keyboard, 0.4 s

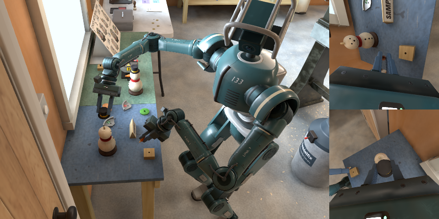R -239 854 914, -15 77 -62, -98 -2 22, 36. L -62 946 843, -63 77 12, 74 64 -23, 12. Base. Camera 1057, 2 67 74, 100 -3 0

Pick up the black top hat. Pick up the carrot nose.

R> d11 f5 w3 k1 q1 x16 L> a15 r14 w11 k17 e12 j16 x12
